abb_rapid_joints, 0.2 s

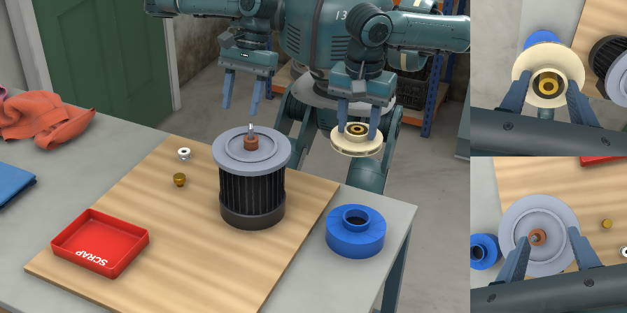R joints 111 18 -84 94 -93 95 -107, 492 -23 282, 41 0 -91, 5 -100 3, 52. L joints 119 39 -97 80 -69 105 -138, 497 229 301, 0 -1 -100, 0 -100 1, 47. Torso joints 329. Base. Camera 1435 504 936, -70 -41 -59, -48 88 -3
T_ROB_R: MoveAbsJ [110.6,18.3,-84.5,94.3,-93.3,94.8,-107.4], vmax, fine, tool0;
T_ROB_R: g_MoveTo 51.7;
T_ROB_L: MoveAbsJ [119.0,39.4,-96.9,80.5,-69.4,104.7,-137.7], vmax, fine, tool0;
T_ROB_L: g_MoveTo 47.1;
Set_torso [329.3];
Set_base [0.0,0.0,0.0];

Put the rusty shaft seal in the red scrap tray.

T_ROB_R: MoveAbsJ [110.9,14.8,-84.9,93.1,-95.0,94.2,-103.0], vmax, fine, tool0;
T_ROB_L: MoveAbsJ [119.1,41.7,-97.1,80.4,-70.3,105.5,-140.0], vmax, fine, tool0;
T_ROB_L: g_MoveTo 37.7;
Set_base [-0.2,0.0,0.0];
